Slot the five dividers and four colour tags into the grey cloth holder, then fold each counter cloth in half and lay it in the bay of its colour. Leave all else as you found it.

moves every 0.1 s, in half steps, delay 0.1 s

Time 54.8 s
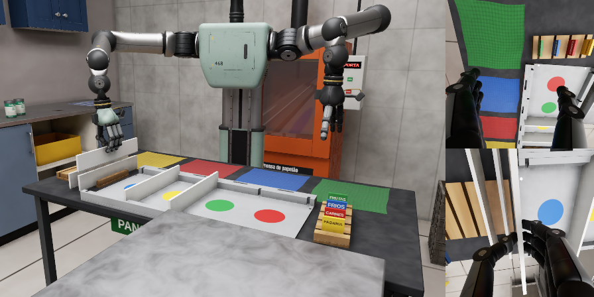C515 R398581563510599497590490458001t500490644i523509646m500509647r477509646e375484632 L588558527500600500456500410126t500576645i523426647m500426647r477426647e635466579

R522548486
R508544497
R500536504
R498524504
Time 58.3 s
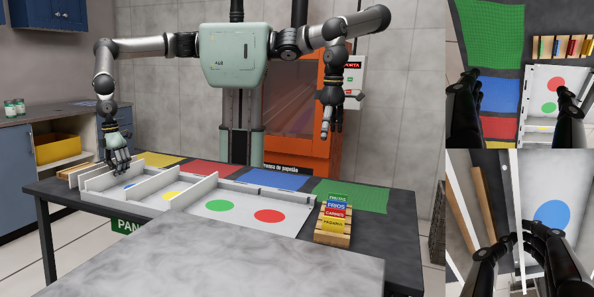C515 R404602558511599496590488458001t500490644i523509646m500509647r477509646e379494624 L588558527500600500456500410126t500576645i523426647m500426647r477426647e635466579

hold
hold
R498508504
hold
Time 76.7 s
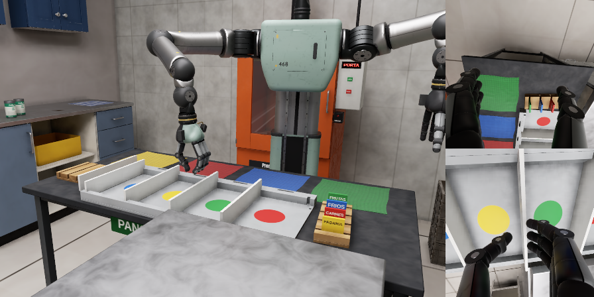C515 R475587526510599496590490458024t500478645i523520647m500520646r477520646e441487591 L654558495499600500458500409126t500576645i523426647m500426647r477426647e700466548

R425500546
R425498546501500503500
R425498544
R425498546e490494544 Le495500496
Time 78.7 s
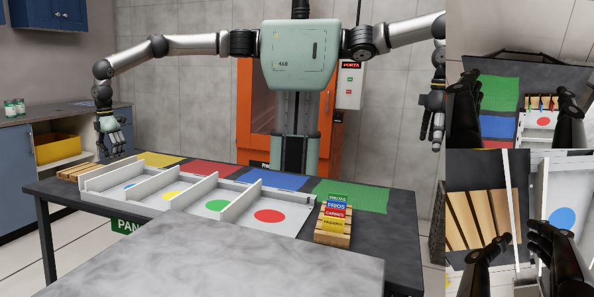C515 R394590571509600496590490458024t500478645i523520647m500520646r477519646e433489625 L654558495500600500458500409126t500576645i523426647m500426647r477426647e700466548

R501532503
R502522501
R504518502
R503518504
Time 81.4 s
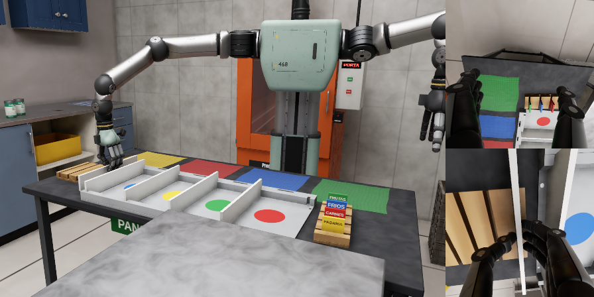C515 R393602572508600497590491458007t500487645i523510647m500511646r477511646e433492621 L654558495500600500458500409126t500576645i523426647m500426647r477426647e700466548

Ri500500499m500496500r500498500
Rm500496500r500501499
Rm500498501r500501500
Rt500514495i500493498m500495498r500493498
Rt500525487i500487495m500488494r500486495
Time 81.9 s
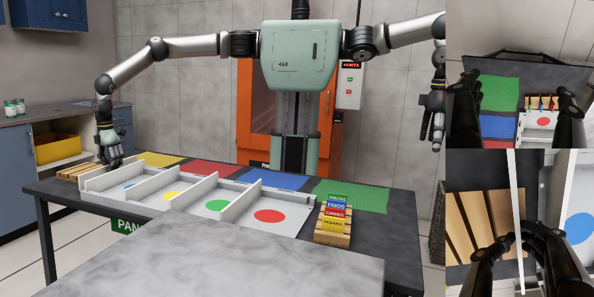C515 R393602572508600497590491458006t500485645i523509646m500508647r477509646e433492621 L654558495500600500458500409126t500576645i523426647m500426647r477426647e700466548

R501496503t500533479i500482491m500483490r500482491
R502488501t500531480i500483492
R502478501i500482492m500483491r500482491
R502472501
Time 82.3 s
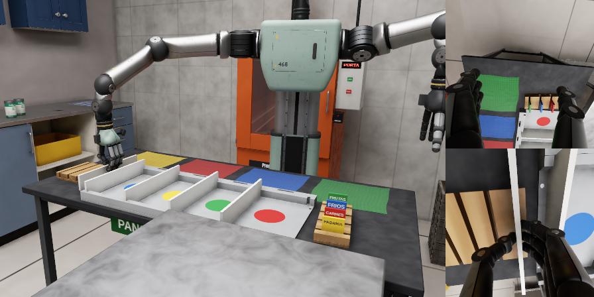C515 R393602572508600497590491458001t500488644i523508646m500507646r477507646e433492621 L654558495500600500458500409126t500576645i523426647m500426647r477426647e700466548

R503468504t500530481
R502458501
R504448500
R508432497
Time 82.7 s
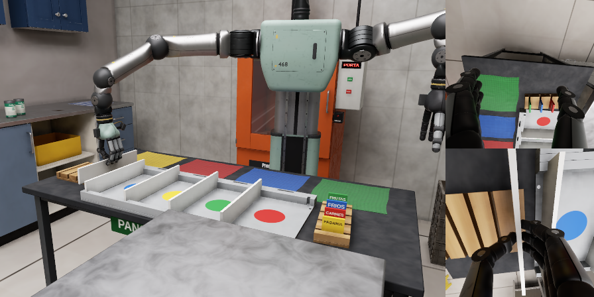C515 R393595572508600497590491458001t500488644i523508646m500507646r477507646e433490624 L654558495500600500458500409126t500576645i523426647m500426647r477426647e700466548

R517426493
R542446478
R568474464
R581490457
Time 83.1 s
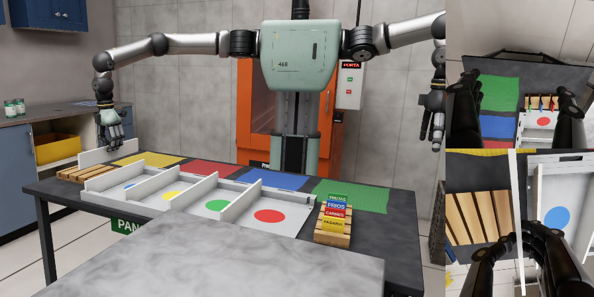C515 R397582570508600497590492458001t500488644i523508646m500507646r477507646e432487629 L654558495500600500458500409126t500576645i523426647m500426647r477426647e700466548

R581496457
R579498456499502497500
R581498457
R581498457e501492474
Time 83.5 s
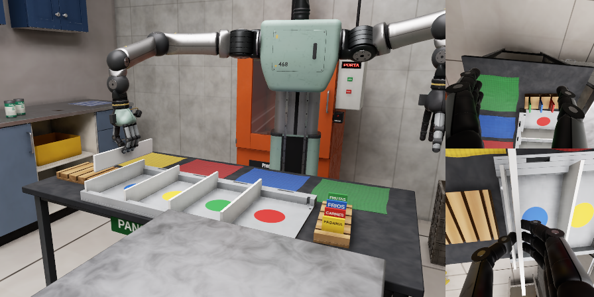C515 R415581560508600497590492458001t500488644i523508646m500507646r477507646e432487628 L654558495500600500458500409126t500576645i523426647m500426647r477426647e700466548

R582498455e501490465
R579496456
R580498459
R581498457
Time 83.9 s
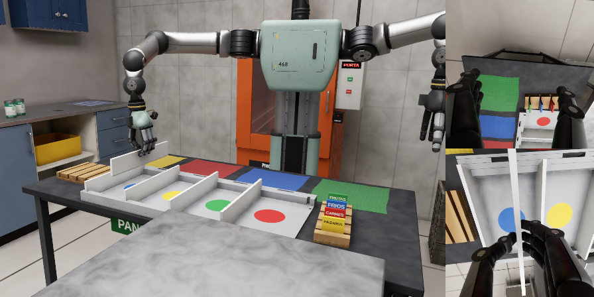C515 R432581551508600497590491457001t500488644i523508646m500507646r477507646e433485622 L654558495500600500458500409126t500576645i523426647m500426647r477426647e700466548

R581498457
R581496457498498499500
R580496459t500530482i500481490m500482491e511492445
R581498457
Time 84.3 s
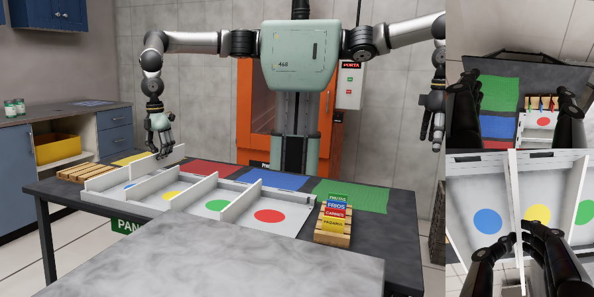C515 R449581541508600497590491458001t500488644i523508646m500507646r477507646e434485612 L654558495500600500458500409126t500576645i523426647m500426647r477426647e700466548

R579498456
R580498459
R580496459499500497500
R580498459e528498433 Le496498498
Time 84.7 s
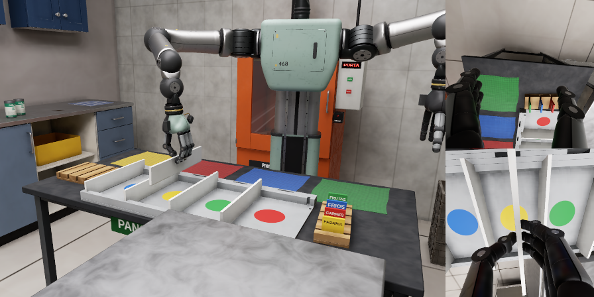C515 R467581532508600497590491458001t500488644i523507646m500507646r477507646e438485599 L654558495500600500458500409126t500576645i523426647m500426647r477426647e700466548

R578498458
R581496457
R580498459
R578498458
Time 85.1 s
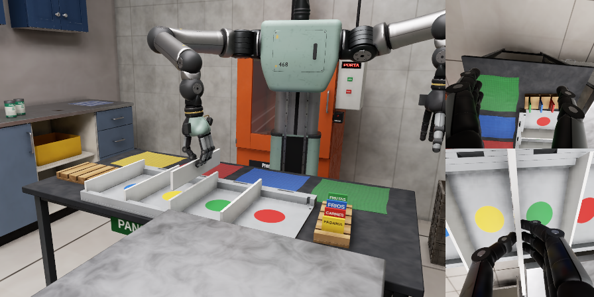C515 R484581522509600497590491458001t500488644i523507646m500507646r477507646e444485585 L654558495500600500458500409126t500576645i523426647m500426647r477426647e700465548

R578498458
R580496459498500499500e549500435
R579498460e555498438 Le499502497
R577498460
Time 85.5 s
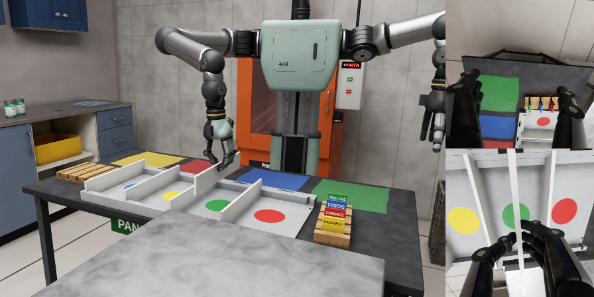C515 R502581513509600497590491458001t500488644i523507646m500507646r477507646e454486571 L654558495500600500458500409126t500576645i523426647m500426647r477426647e700465548

R576498461
R580496459
R580498459
R577498460t500529483
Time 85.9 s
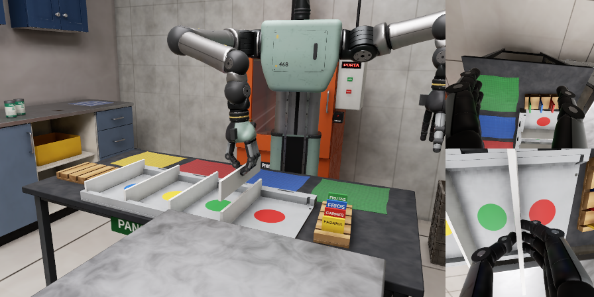C515 R519581503509600497590491458001t500488644i523507646m500507646r477507646e467487559 L654558495500600500458500409126t500576645i523426647m500426647r477426647e700466548

R577498460
R577498460e583498458
R577496460
R577496460
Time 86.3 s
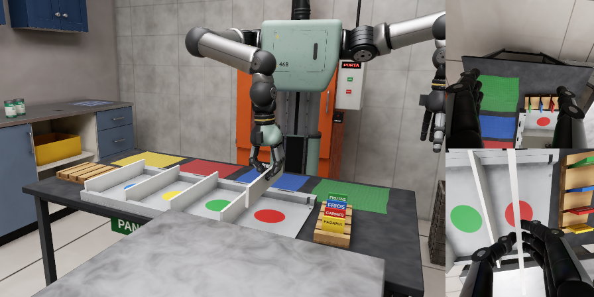C515 R537581494509600497590491458001t500488644i523507646m500507646r477507646e484487549 L654558495500600500458500409126t500576645i523426647m500426647r477426647e700466548

R576502461499500497500
R564518469
R547534476
R526542488
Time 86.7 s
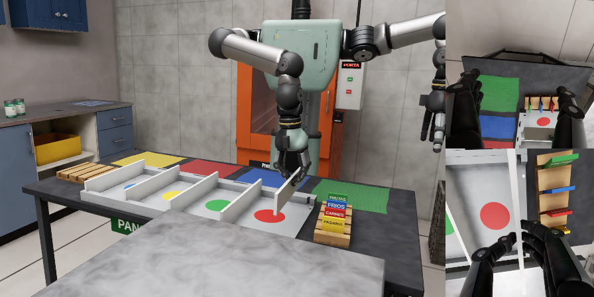C515 R553583485509600497590490458001t500488644i523507646m500507646r477507646e503490543 L654558495499600500458500409126t500576645i523426647m500426647r477426647e700466548

R507542499
R496532503
R496520503
R498510504
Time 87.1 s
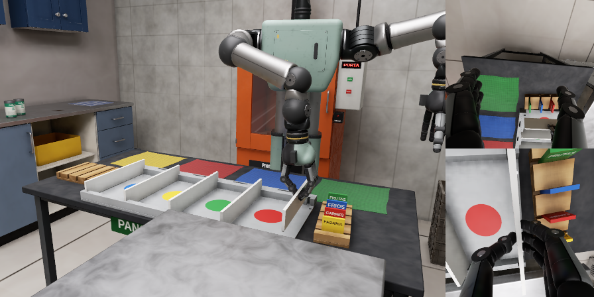C515 R557592483510599497590490458001t500488644i523507646m500507646r477507646e509495542 L654558495499600500458500409126t500576645i523426647m500426647r477426647e700466548

hold
hold
hold
hold
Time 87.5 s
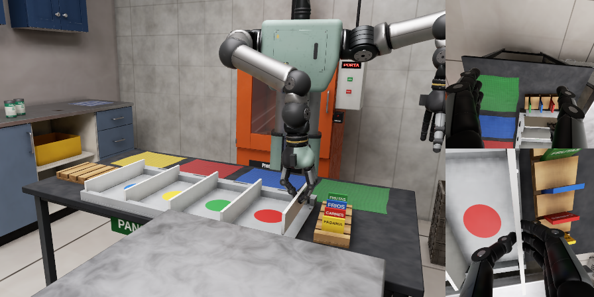C515 R557593483510599496590490458001t500488644i523507646m500507646r477507646e509497543 L654558495499600500458500409126t500576645i523426647m500426647r477426647e700466548

hold
hold
R496498505
hold
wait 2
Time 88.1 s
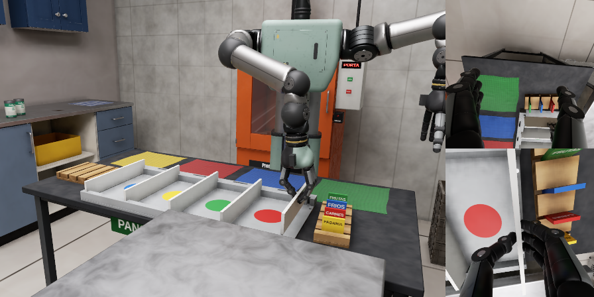C515 R556593483510599496590490458001t500488644i523507646m500507646r477507646e509497543 L654558495499600500458500409126t500576645i523426647m500426647r477426647e700466548

R497498505
R497500507
R497502505t500528484i500481490r500481491
R496502505498502499500
R496502505
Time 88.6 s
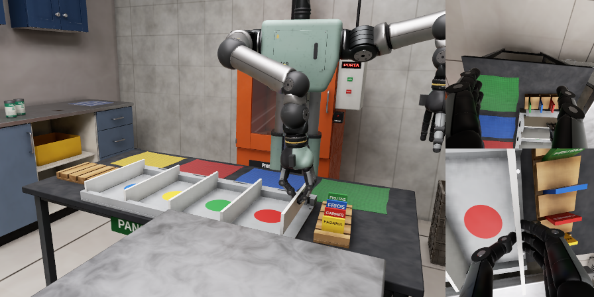C515 R556594484510599496590490458001t500488644i523507646m500507646r477507646e508497543 L654558495499600500458500409126t500576645i523426647m500426647r477426647e700466548

R498504504
R500504504
R498504504
R498504504
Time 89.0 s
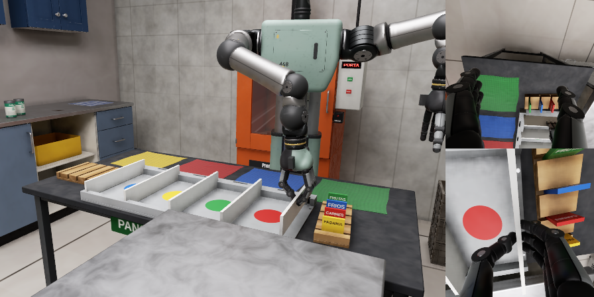C515 R556596484510599496590489457001t500488644i523507646m500507646r477507646e508498543 L654558495499600500458500409126t500576645i523426647m500426647r477426647e700466548

R498504504
hold
hold
hold
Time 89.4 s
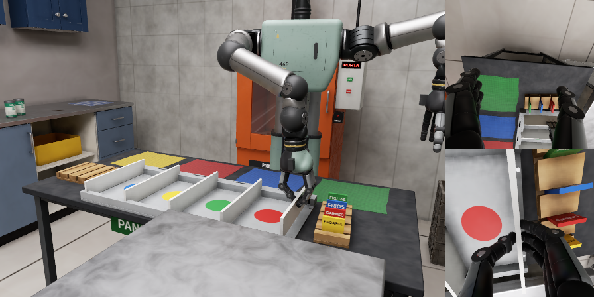C515 R556597484510599496590489458001t500488644i523507646m500507646r477507646e508499543 L654558495499600500458500409126t500576645i523426647m500426647r477426647e700466548

R498502504
R498506504
R498510504
R497510505
R499510506r500481489
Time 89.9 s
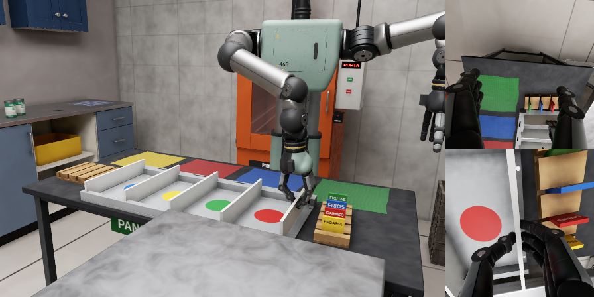C515 R556598483510599496590489457001t500488644i523507645m500507646r477507647e509499543 L654558495499600500458500409126t500576645i523426647m500426647r477426647e700466548

R499510506
R498510508
R498508504
R498508504
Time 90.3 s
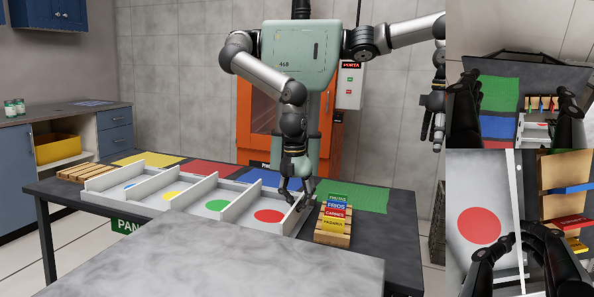C515 R556601484510599496590489457001t500488645i523507645m500507646r477507646e509501543 L654558495499600500458500409126t500576645i523426647m500426647r477426647e700466548

R498508504
hold
R496504505
hold
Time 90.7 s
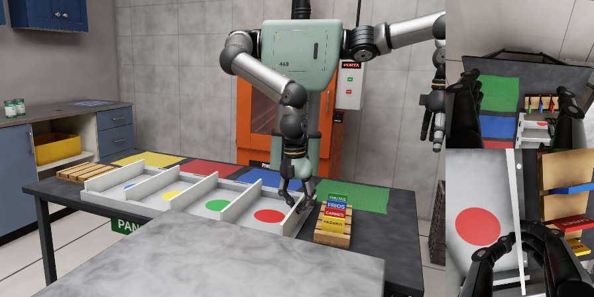C515 R556602484510599495590489457001t500488645i523507646m500507646r477507646e510502543 L654558495499600500458500409126t500576645i523426647m500426647r477426647e700466548

hold
R497502505t500515494i500490496m500491496r500490496
R497500505t500501500i500499500m500499500r500499500
Rt500499500i500501500m500501500r500501500
hold
Rt500500499i500500499m500500499r500500499
R498500504t500499499i500501499m500501499r500500499
Rt500495500i500505500m500505500r500505500
Rt500490500i500511500m500512500r500512500
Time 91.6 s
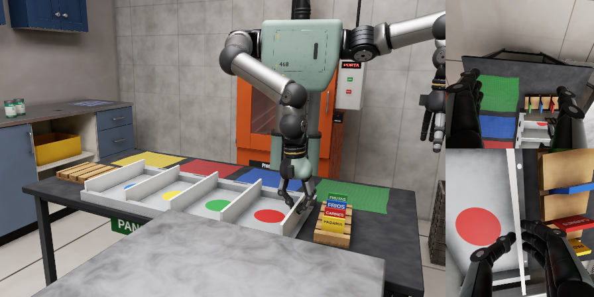C515 R556602484510599496590489457006t500485645i523510646m500510646r477509646e510502543 L654558495499600500458500409126t500576645i523426647m500426647r477426647e700466548

R498498504t500492500m500510500
Rt500496500i500506500m500506500r500507500 Lt500499500i500501500m500501500r500501500
R498490504i500502501r500502501 L495500502t500496500i500504500m500504500r500504500
R499480502 L490500502t500492500i500508500m500508500r500508500
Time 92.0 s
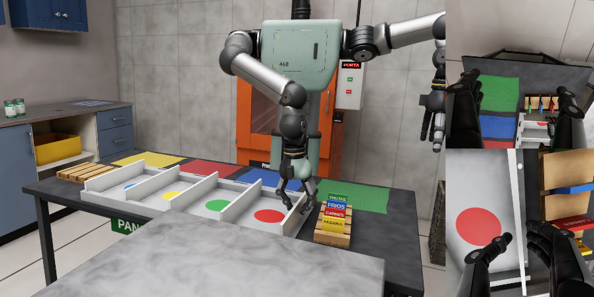C515 R556602484510599496590489457024t500478645i523519646m500520646r477520646e510502543 L654558495499600500458500409126t500575645i523426647m500426647r477426647e700466548

R499470502t500501500 L483502498t500490500i500509500m500509500r500509500
R498462504 L475504497t500490500i500510500m500510500r500510500
R496448505e491466496 L467508495501498498500t500491500i500510500m500510500r500510500
R493434505e485456499 L459510493503498499500t500493500i500511500m500511500r500511500
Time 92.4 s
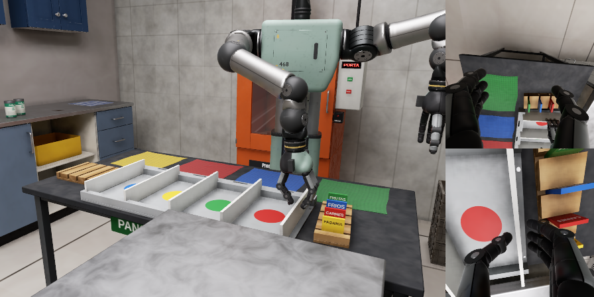C515 R556596484510599496590489457024t500478645i523520647m500520646r477520647e508499543 L651559494500600500458500409110t500565645i523437647m500437647r477437647e698465545

R476434517500498500500 L451512492t500494500i500511500m500511500r500511500
R456446536502496501500 L447512490500498500500t500494500i500511500m500511500r500511500
R439464548502496501500 L443512490501498498500t500493500i500511500m500511500r500511500
R432478554502496501500 L443514490t500492499i500511500m500511500r500511500
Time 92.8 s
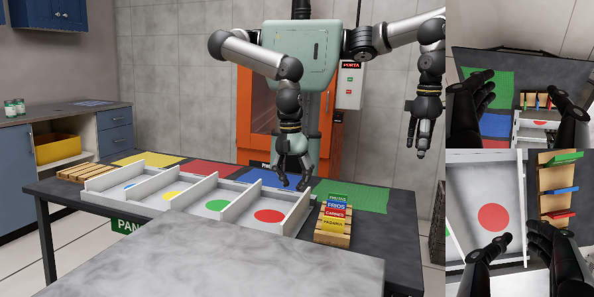C515 R551584488509599496590490459024t500478645i523520647m500520646r477520647e498490544 L641562491500600502459502409089t500557646i523451647m500451647r477451647e690464538

R429486555502496501500 L443514488502498501500t500491499i500511500m500511500r500511500
R431488555501496503500 L443514488502498501500t500490500i500512500m500512500r500512500
R430488557501496503500e432484536 L445514489t500490500i500512500m500512500r500512500e469504476
R430488557501496503500e434482539 L443514488501498498500t500490500i500512500m500512500r500512500e439500466
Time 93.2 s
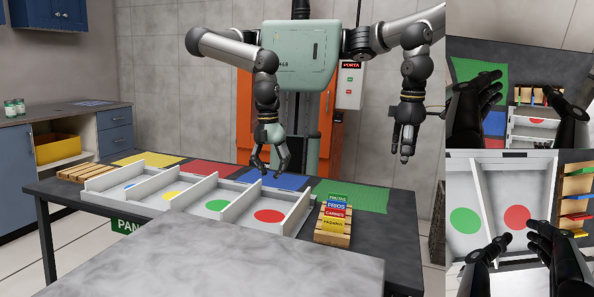C515 R536580499508600496592491461023t500478645i523520647m500520646r477520647e480487551 L629565488501600503460504408067t500548645i523464647m500464647r477464647e680464530

R429486555501496503500e441470540 L443514488t500490500i500512500m500512500r500512500
R426488556504496502500e447468541 L443514488501498498500t500490500i500506500m500506500r500506500
R429488555502496501500e443478548 L443514488t500489500i500506500m500506500r500506500
R430488557501496503500e441488554 L443516488502498501500t500488500
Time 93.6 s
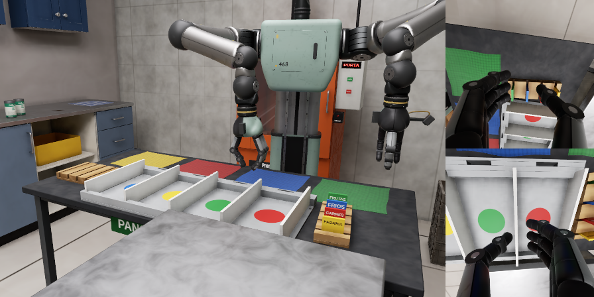C515 R520578511507600497593493464023t500478645i523520647m500520646r477520647e465481560 L617569485502600504462505408042t500537645i523477647m500477647r477477647e668464523

R428488556501496503500e447490554 L445514489503498499500t500488500
R428488556501496503500 L445514489t500495499i500504499m500504499r500504499
R430490557503496504500 L445516489i500501500m500501500r500501500
R431486555501496503500 L446514487500498500500t500497500
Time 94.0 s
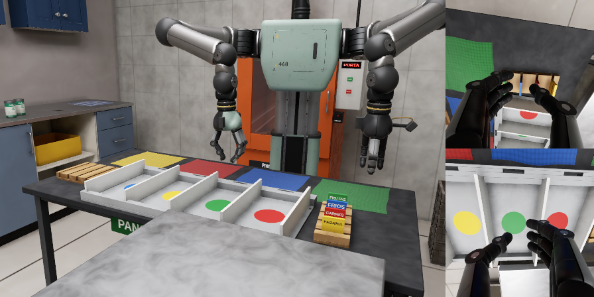C515 R504576523505600498594494467023t500478645i523520647m500520646r477520647e452479573 L604573482503600506463507407027t500525645i523481647m500481647r477481647e655467518

R432486554501496503500 L446514487t500495499i500501499m500501499r500501499
R430488557503496504500 L445514489503498499500t500486496i500507498m500507498r500507498
R431488555501496503500 L445516489t500499500i500499500m500499500r500499500
R431488555501496503500e471496570 L448518488t500501501
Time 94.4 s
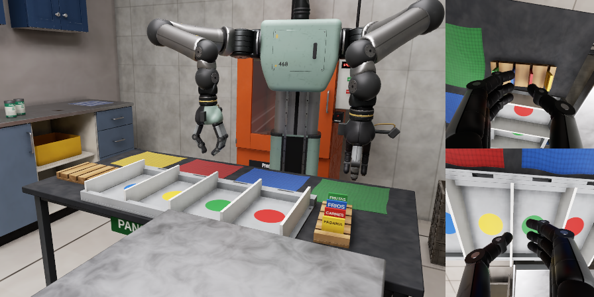C515 R487573536503600499595496470023t500478645i523520647m500520646r477520647e440478593 L591577478503600508464509407015t500518643i523485646m500485646r477485646e638472515

R431488555501496503500e474496572 L458530491500498500500
R433486556501496503500 L470540494
R433486556503496504500 L482546496
R433486556503496504500 L494546499
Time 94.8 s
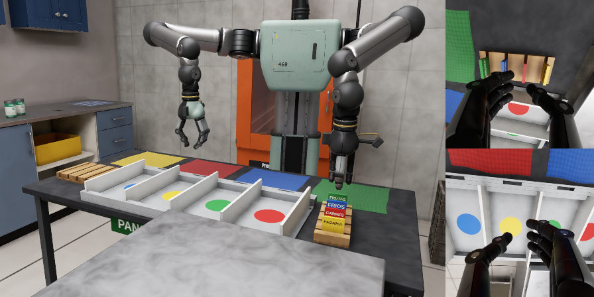C515 R473571546502600499596497473023t500478645i523520647m500520646r477520647e436478607 L582583476504600509465509407022t500521645i523481646m500481646r477481646e630477514

R438488550501496503500 L502540501
R446490543501496503500 L504534502
R461492535 L504524502
R475494524 L504516502
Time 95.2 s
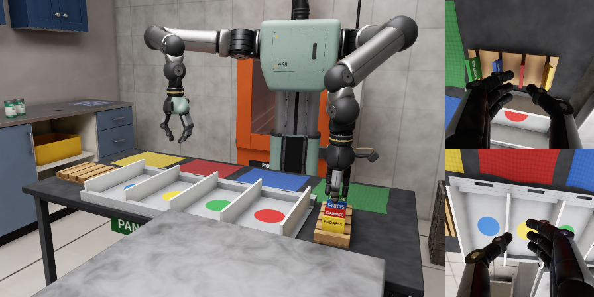C515 R459569557501600500597499476023t500478645i523520647m500520646r477520647e433481623 L581592475504600508465509407022t500521645i523481646m500481646r477481646e627483514

R488496512
L502502501
hold
hold
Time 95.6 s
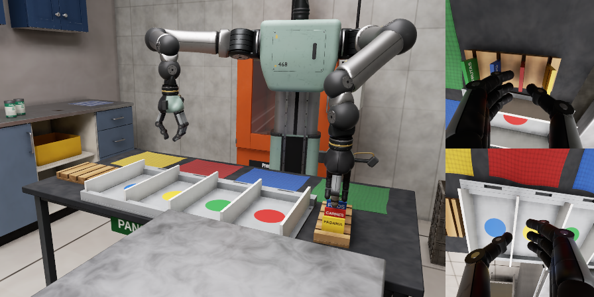C515 R455568560501600500597499476023t500478645i523520647m500520646r477520647e433482627 L581594475504600508465509407022t500521645i523481646m500481646r477481646e626485514

R503498504
hold
hold
hold
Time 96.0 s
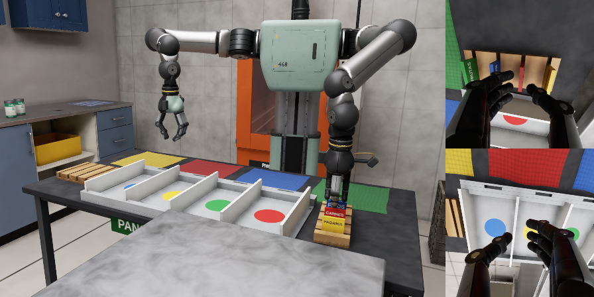C515 R455568560501600500597499476023t500478645i523520647m500520646r477520647e433482627 L581595475503600508465509407022t500521645i523481646m500481646r477481646e626485514

hold
R504496500 L504498502
R505496498 L505498503
hold
hold
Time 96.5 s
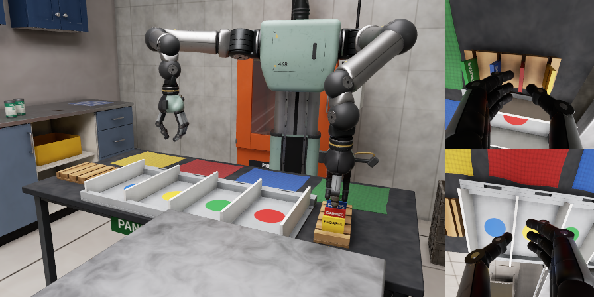C515 R456568559501600500597499476023t500478645i523520647m500520646r477520647e433482627 L582595475504600508465509407022t500521645i523481646m500481646r477481646e627485514

R504498502
hold
L502500501
L502506501
L504514502
L504520502
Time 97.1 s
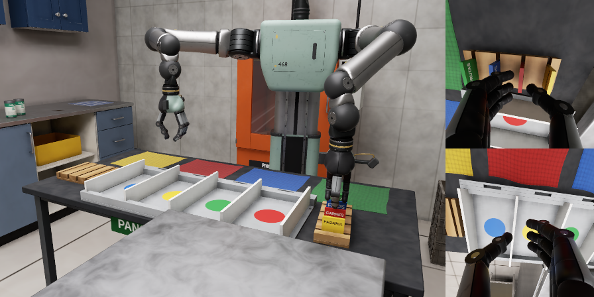C515 R456568559501600500597499476023t500478645i523520647m500520646r477520647e433482626 L582596475503600508465509407022t500521645i523481646m500481646r477481646e626485514

L504522502
L504522502
L504522502
L504518502
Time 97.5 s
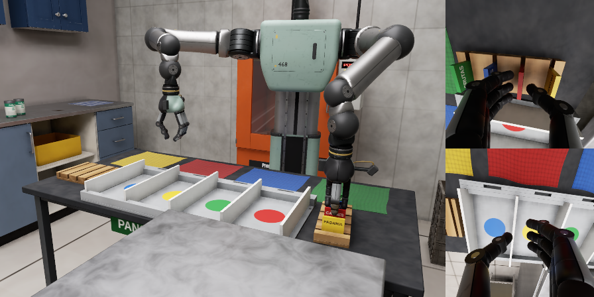C515 R456568559501600500597499476023t500478645i523520647m500520646r477520647e433482626 L582601475504600508465509407022t500521645i523481646m500481646r477481646e625489514

L504514502
L504508502
hold
hold
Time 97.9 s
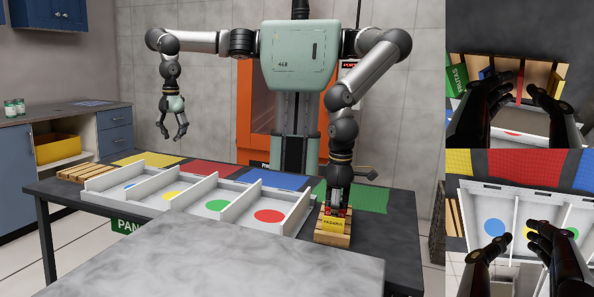C515 R456568559501600500597499476023t500478645i523520647m500520646r477520647e433482626 L582604475504600508465509407022t500521645i523481646m500481646r477481646e624491514

hold
Lt500497500i500503500m500503500r500503500
Lt500496500i500505500m500505500r500505500
L502500501t500495500
Lt500496500i500505500m500505500r500505500
Lt500496500i500505500m500505500r500505500
Lt500496500i500505500m500505500r500505500
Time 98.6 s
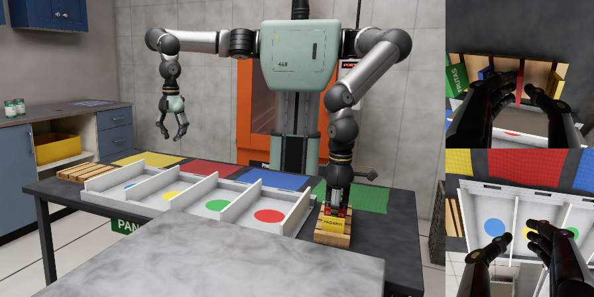C515 R456568559501600500597499476023t500478645i523520647m500520646r477520647e433482626 L582604475504600508465509407013t500516645i523486647m500486647r477486647e624491514

Lt500496500i500505500m500505500r500505500
Lt500496500i500505500m500505500r500505500
Lt500499500i500501500m500501500r500501500
Lt500488494i500506497m500506497r500506497
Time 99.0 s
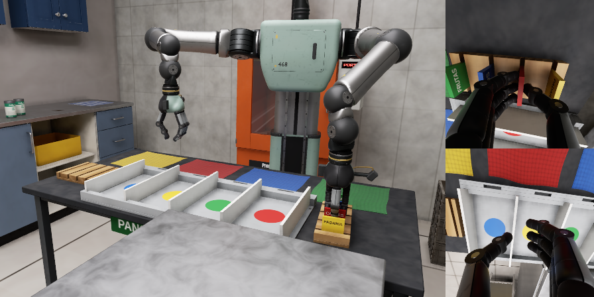C515 R456568559501600500597499476023t500478645i523520647m500520646r477520647e433482626 L582604475504600508465509407005t500514645i523491647m500491647r477491647e624491514

Lt500476487i500512494m500512494r500512494
Lt500468479i500517491m500517491r500517491
Lt500470481
Lt500470481i500517492m500517492r500517492
